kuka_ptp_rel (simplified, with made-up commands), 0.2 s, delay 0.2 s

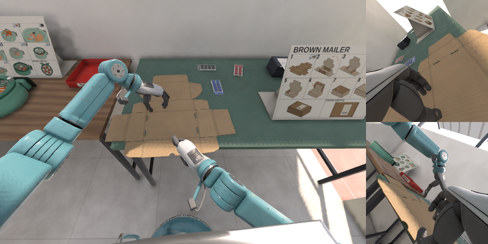R joints 2 23 -47 131 -25 -43 35, 395 -10 41, 51 29 -81, 70 40 59, 25, tips 17 19 107, 16 75 107, 6 44 74. L joints 64 16 -43 72 68 -75 -38, 592 64 66, 1 -3 -100, -31 95 -3, 42, tips 16 -18 125, 21 -75 125, 4 -75 125. Torso joints 247. Base. Camera 166 -7 510, 60 -6 -80, -9 -100 0

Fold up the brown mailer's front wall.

R: PTP_REL {A1 0.03, A2 0.03, A3 0.03, A4 -0.02, A5 0.06, A6 0.02, A7 0.02}
L: PTP_REL {A1 -2.11, A2 -1.11, A3 -0.47, A4 -3.46, A5 -0.48, A6 2.91, A7 -3.90}
